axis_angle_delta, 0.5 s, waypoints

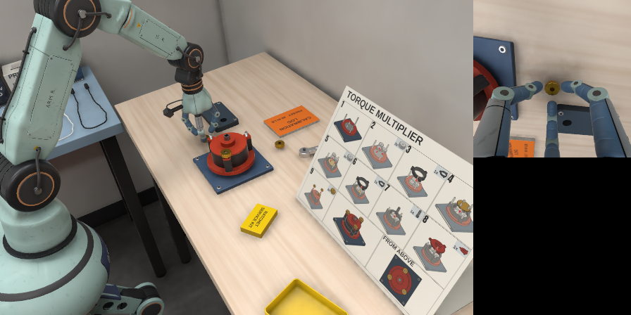R 431 159 33, 1 0 -100, 37 93 1, 35, tips 0 -26 146, 22 13 146, -22 13 146. Base. Camera 125 -910 791, 27 74 -62, 89 -44 -14

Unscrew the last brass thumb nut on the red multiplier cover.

position: -0.3 -5.4 9.1; rotation: 0.00 0.00 -1.00 34.8; gripper: 3.5; thumb: 0.0 0.0 0.0; index: 0.0 0.0 0.0; middle: 0.0 0.0 0.0
base: 0.0 0.0 0.0
